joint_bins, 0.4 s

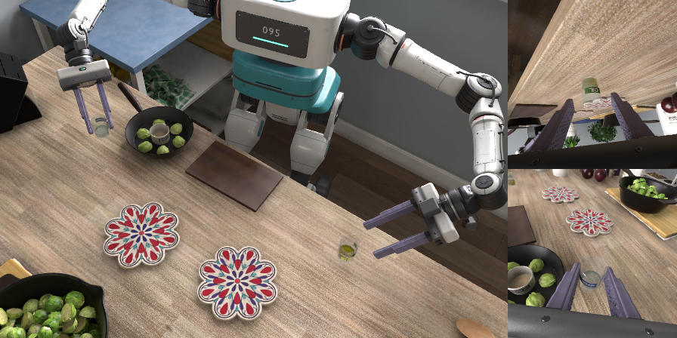R joints 117 95 -116 110 -59 45 -42, 491 -341 102, 58 57 -58, 70 -72 0, 42. L joints 59 78 -60 75 138 -69 103, 526 406 72, 41 -71 -57, 87 50 0, 66. Torso joints 196. Base. Camera 1140 329 978, -60 -22 -77, -37 93 3

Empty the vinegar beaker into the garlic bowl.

123 117 127 112 183 179 45 78 128 128 128 128 128 128 128 131 128 128 128 128
